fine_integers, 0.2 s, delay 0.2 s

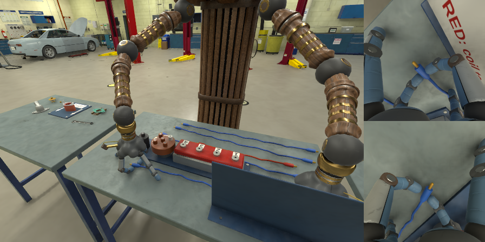R 770 -225 0, 0 0 -100, -98 20 0, 25, tips 0 -22 163, 140 0 163, 0 22 163, -144 0 160. L 744 470 18, 0 1 -100, 99 17 0, 12, tips 0 15 162, 118 0 177, 0 -16 162, -115 0 177. Base. Camera 1211 215 592, -79 -34 -51, -39 92 -2
77042,-22506,21,-19871,24326,44,2534,0,-2247,16263,14019,2,16262,4,2246,16263,-14372,-7,15967,74399,46967,1807,-20215,-23926,-183,1210,0,1548,16189,11772,0,17667,-5,-1622,16189,-11527,2,17658,0,0,0

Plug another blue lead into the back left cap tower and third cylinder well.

77003,-22507,-50,-19869,24302,12,2337,0,-2049,16265,14568,2,15707,-7,2038,16253,-14572,-7,15767,74361,46871,1792,-20215,-23924,-183,0,0,1228,15908,11802,0,17651,3,-940,15771,-11520,1,17657,6,-2,1
